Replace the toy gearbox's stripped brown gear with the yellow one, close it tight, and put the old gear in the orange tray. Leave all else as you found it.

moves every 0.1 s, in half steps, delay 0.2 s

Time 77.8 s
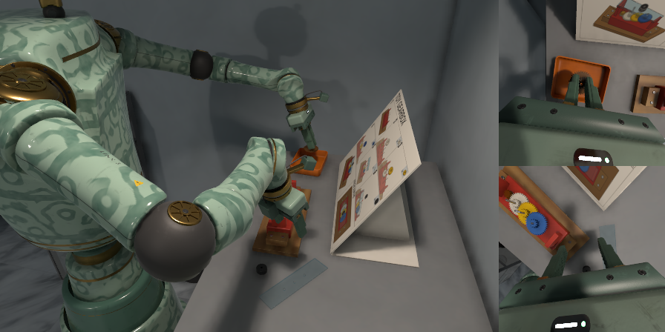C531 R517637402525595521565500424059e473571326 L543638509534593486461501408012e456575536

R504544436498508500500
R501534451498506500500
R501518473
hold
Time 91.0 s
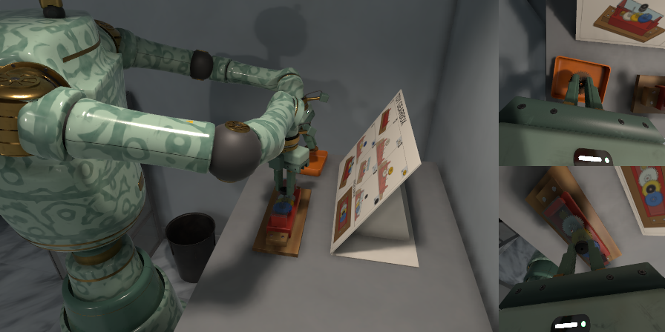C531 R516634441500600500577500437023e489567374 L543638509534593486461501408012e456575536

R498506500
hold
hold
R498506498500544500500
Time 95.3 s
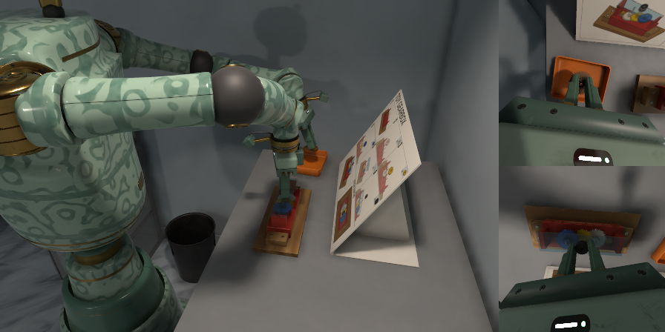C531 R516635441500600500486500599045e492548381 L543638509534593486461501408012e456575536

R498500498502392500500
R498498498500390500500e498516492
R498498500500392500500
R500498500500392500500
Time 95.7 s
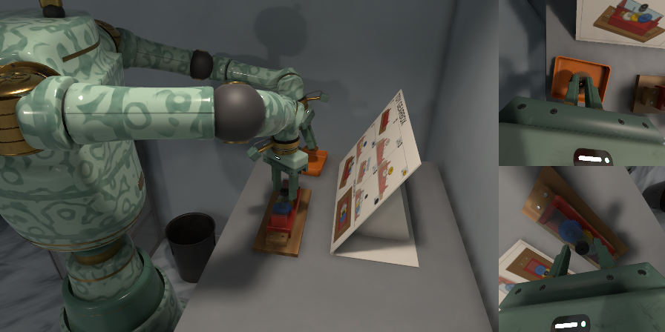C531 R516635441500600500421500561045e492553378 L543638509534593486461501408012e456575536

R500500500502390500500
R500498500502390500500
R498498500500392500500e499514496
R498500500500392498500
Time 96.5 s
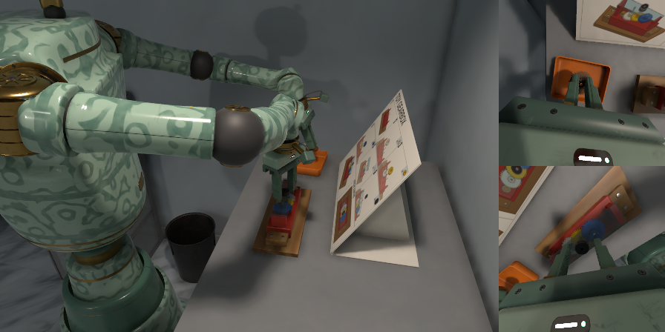C531 R516635441500600500447500415045e491562376 L543638509534593486461501408012e456575536

R500500498502390500500
R500498500502390500500
R498500500500392500500
R500498500500392498500
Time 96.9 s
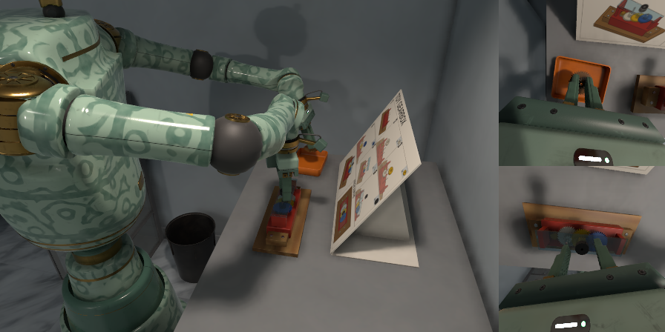C531 R516635441500600500528500404045e490565375 L543638509534593486461501408012e456575536

R500500500502390500500
R498500500502396500500e498508498
R498500500500418500500
R500498500500446500460
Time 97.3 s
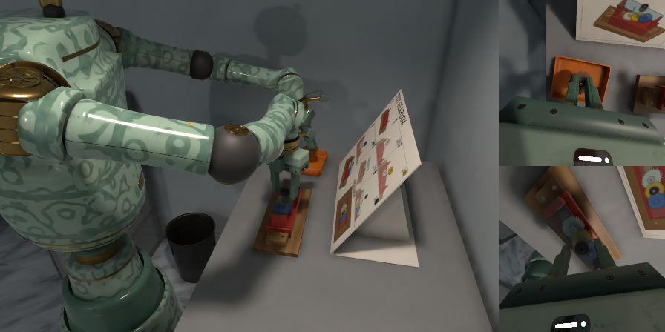C531 R516635441500600500589500454045e489568375 L543638509534593486461501408012e456575536

R498498500500480500460
R500498498500510500460
R500498498500540500490
R500498498500566500490
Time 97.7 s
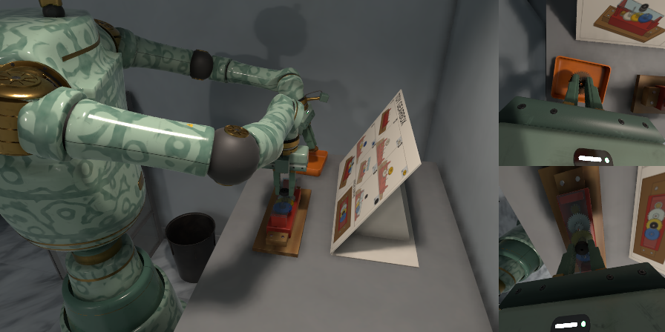C531 R516635441500600500596500473024e489569375 L543638509534593486461501408012e456575536

R500498500500588500490
R498498500500602500500
R498498500500608500500
R498498498498610500500
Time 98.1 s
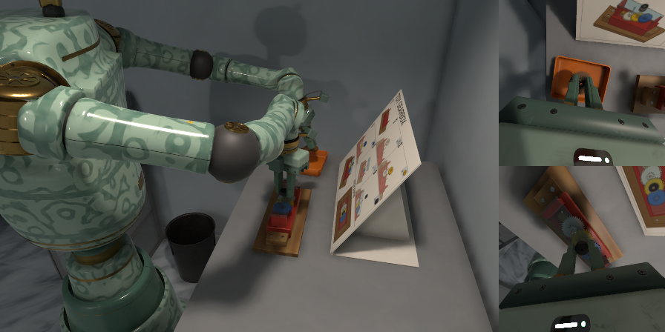C531 R516635441500600500562500421024e489567375 L543638509534593486461501408012e456575536

R498498500498608500500e505482503
R498500500498608500500
R498500500498610500500
R498500500498610500500
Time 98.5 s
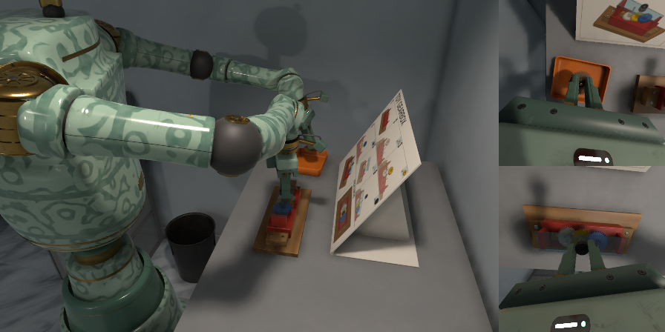C531 R516635441500600500483501401024e490564375 L543638509534593486461501408012e456575536

R498500500498608500500e503476507
R498500500498608500500
R498500500498610500500
R498500500500610500500
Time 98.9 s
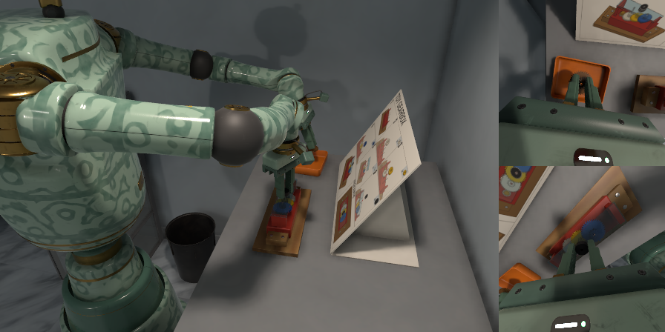C531 R516635441500600500416500446024e491559376 L543638509534593486461501408012e456575536

R498500502500608500500
R498500502500608500500
R500500502500610500500e502476510
R500500502500610500500
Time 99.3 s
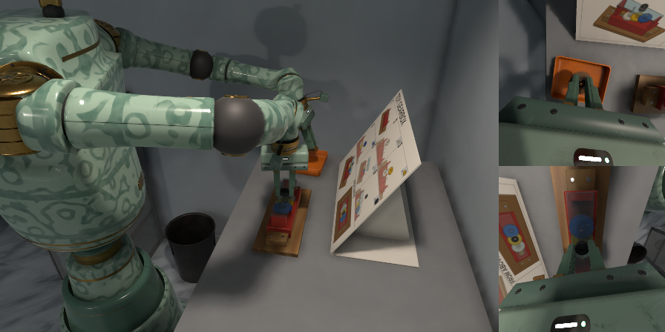C531 R515635441500600500403500526024e491556377 L543638509534593486461501408012e456575536

R500500500500608500500
R500500500500608500500
R500500500500610500500
R500500500500602500500e501474514
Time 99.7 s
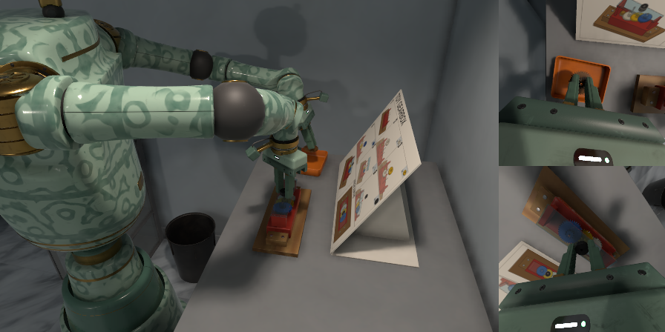C531 R515635441500600500454500589024e492551379 L543638509534593486461501408012e456575536

R502500500500562500500
R502500500500522500500
hold
hold
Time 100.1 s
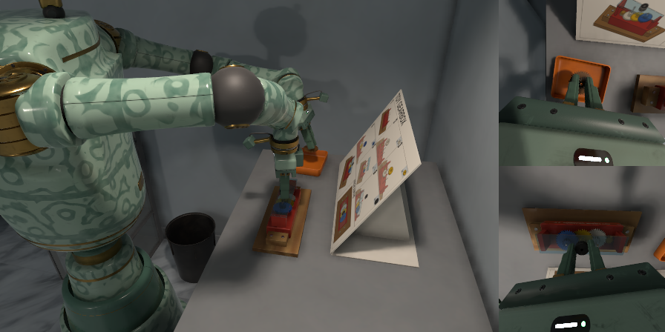C531 R515635441500600501502499600024e492547381 L543638509534593486461501408012e456575536

R500500500500500500500
hold
hold
hold
R500500500500500500500
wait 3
R500500500500496500522
R500500500500478500500
R502500498500458500500
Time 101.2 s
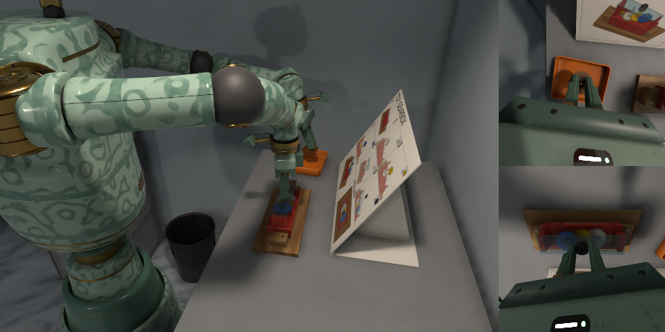C531 R515635441500600500502500600024e492547381 L543638509534593486461501408012e456575536

R502500500500428500500
R500500500500402500500
R500500500500392500500
R500500500500390500500e498518492
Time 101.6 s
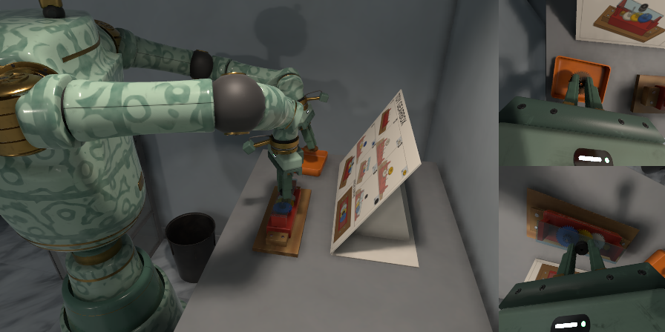C531 R515635441500600500452500588046e492551379 L543638509534593486461501408012e456575536

R500498500500392500500
R498498498500392500500
R498500498500390500500
R498500500500390500500
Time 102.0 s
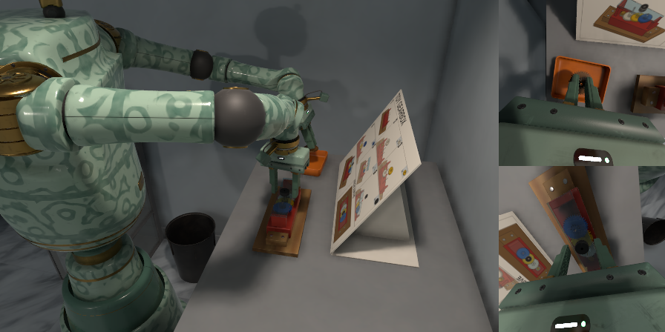C531 R515635441500600500403500524046e491555377 L543638509534593486461501408012e456575536

R498500502500392500500
R498498500502392500500e499514496
R500498500502390500500
R500500500500390500500
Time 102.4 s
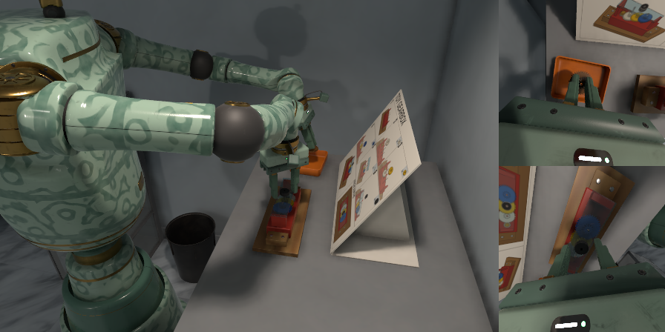C531 R515635441500600500417500444046e491560376 L543638509534593486461501408012e456575536

R500500500500392500500
R498498500500392500500
R500500498500392500500
R500500498502390500500e497512496
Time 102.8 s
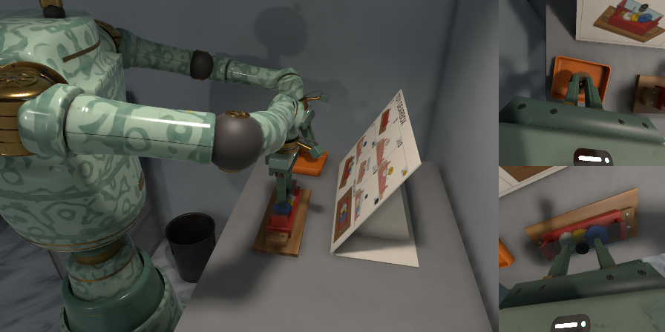C531 R515635441500600500486500401046e490564375 L543638509534593486461501408012e456575536

R498500500502390500500
R498498500500392500500
R498498500500392500500
R500498500502396500500
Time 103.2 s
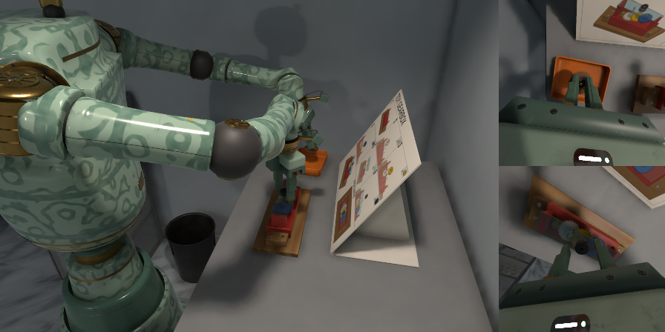C531 R515635441500600500564500423046e489567375 L543638509534593486461501408012e456575536

R500500500502418500500
R500500500500446500460
R498498500500480500460
R498498500500510500463
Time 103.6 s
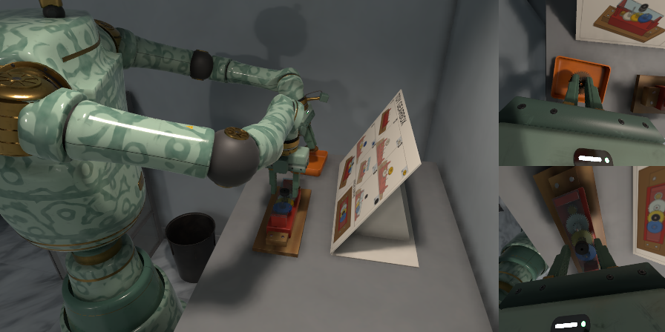C531 R516635441500600500597500475037e488570375 L543638509534593486461501408012e456575536

R498500500500540500500
R498500500500566500500
R498500500500588498500e506482501
R498500500500602498500
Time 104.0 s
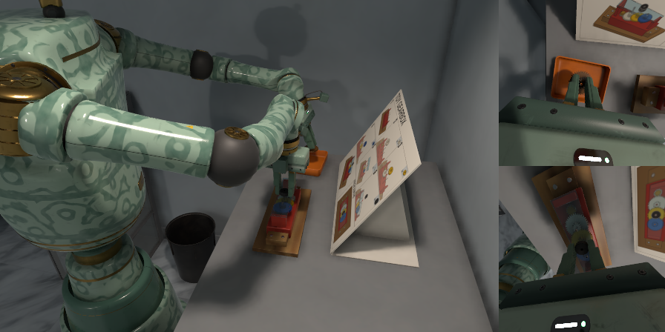C531 R516635441500600500582500443024e489569375 L543638509534593486461501408012e456575536

R498500500500606500500
R498500500498608500500
R498500500498610500500
R498500500500610500500
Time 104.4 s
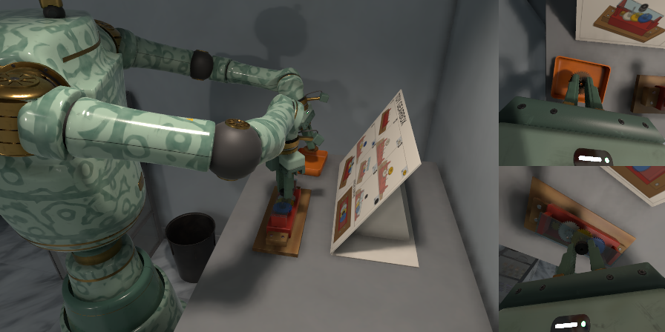C531 R516635441500600500525500403024e490565375 L543638509534593486461501408012e456575536

R498500500500608500500e505480505
R498500500498608500500
R498500500498610500500
R498500500500610500500
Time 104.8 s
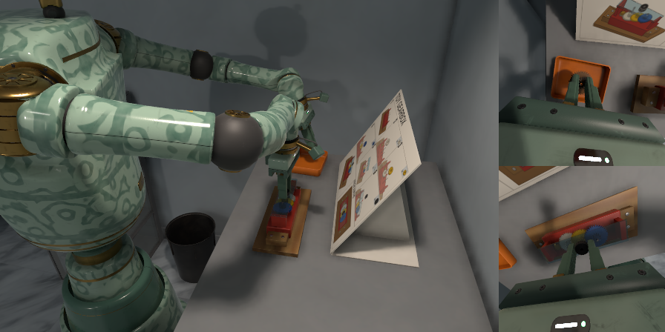C531 R516635441500600500445500417024e491561376 L543638509534593486461501408012e456575536

R498500500500610500500
R498500500500610500500
R498500500500608500500e504476509
R498500500500608500500
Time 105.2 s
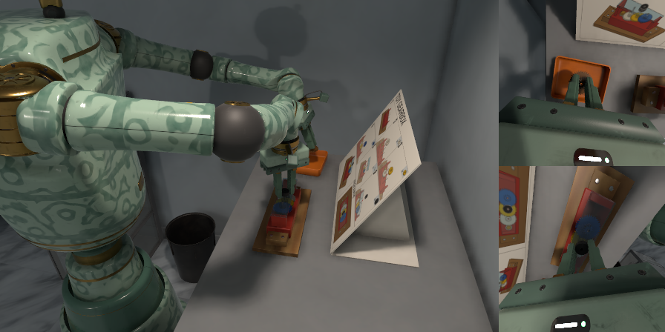C531 R516635441500600500401500485024e491558376 L543638509534593486461501408012e456575536

R498500500500610500500
R498500500500610500500
R498500500500608500500
R498500500500608500500
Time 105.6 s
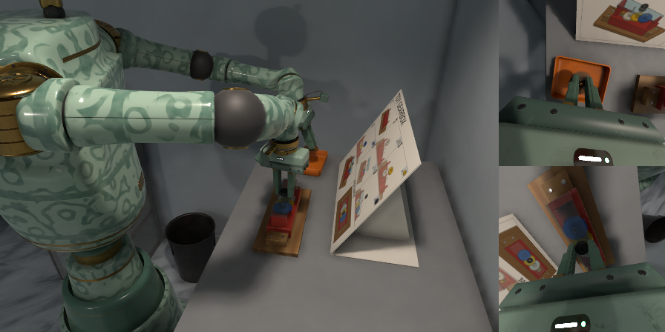C531 R515635441500600500430500571024e492553378 L543638509534593486461501408012e456575536

R500500500498610500500e499472515
R500500500498602500500
R500500500500562500500
R500500498500522500500
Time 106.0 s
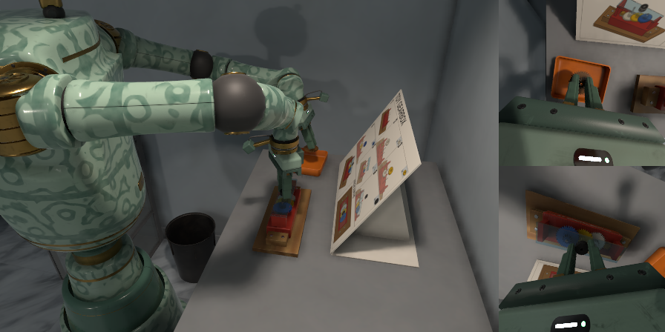C531 R515635441500600500493500600024e492548381 L543638509534593486461501408012e456575536

hold
hold
R500500498500480500522
R500500500500456500500
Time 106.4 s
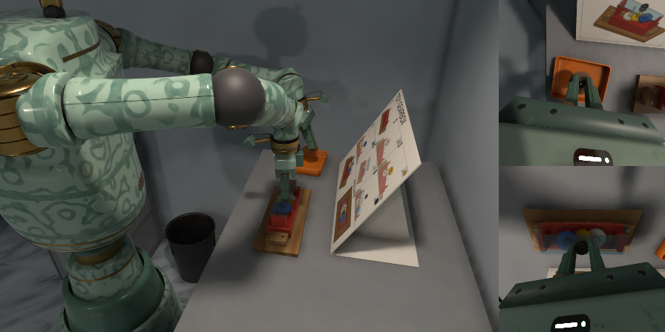C531 R515635441500600500502500600024e492548381 L543638509534593486461501408012e456575536

R498500500500428500500
R498498500500404500500
R500498500500392500500
R500498500500390500500e498518492
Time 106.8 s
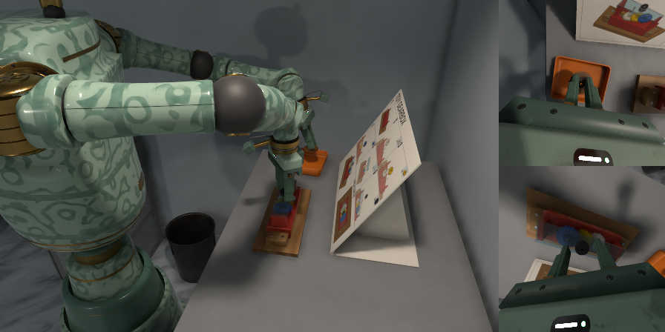C531 R515635441500600500452500588046e492551379 L543638509534593486461501408012e456575536

R498500500500392500500
R498500500500392500500
R500500500500390500500
R500500500500390500500
